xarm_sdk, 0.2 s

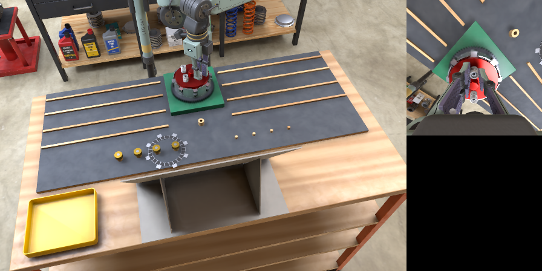R 558 28 126, 0 0 -100, 71 -70 0, 16. Base. Camera 1438 -110 926, -60 10 -79, 20 98 -3
arm.set_servo_cartesian([558.5, 27.9, 125.9, -180.0, 0.0, 45.3])
arm.set_gripper_position(114)
base.move(0.0, 0.0, 0.0)

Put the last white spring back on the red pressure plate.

arm.set_servo_cartesian([558.5, 27.9, 126.0, -180.0, -0.1, 45.2])
arm.set_gripper_position(193)
base.move(-0.1, 0.0, 0.0)
